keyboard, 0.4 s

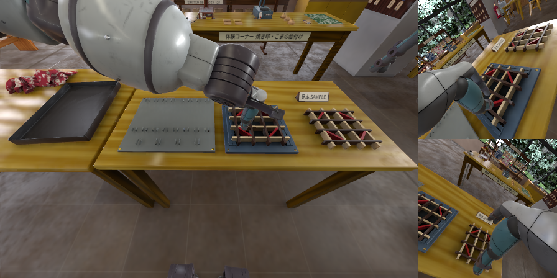R 465 177 321, 0 100 0, 4 0 100, 119, tips 21 -14 152, 30 130 154, 6 130 155. L 132 342 340, 5 100 8, -56 9 -82, 4, tips 21 -41 154, 24 -75 155, 9 -54 92. Base. Head 3 52. Camera 418, 0 79 61, 100 0 0

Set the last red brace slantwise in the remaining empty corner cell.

L> a26 r53 w9 k1 e8 j1 z20 thumb 0 13 0 index -2 -13 -1
